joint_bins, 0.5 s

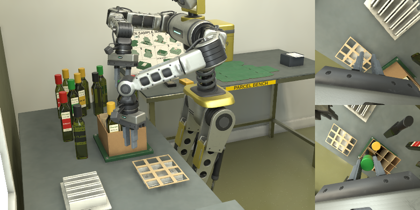R joints 101 -6 -93 82 94 -78 38, 402 149 1060, 13 17 -98, 77 -64 -1, 33. L joints 103 66 -123 94 -86 68 57, 437 391 922, 0 0 -100, 52 -85 0, 22. Torso joints 462. Base. Camera 714 1587 1522, -28 -89 -35, -95 31 -3

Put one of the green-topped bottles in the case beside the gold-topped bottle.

106 126 104 130 108 152 135 3 128 128 128 128 128 128 128 51 128 128 128 128
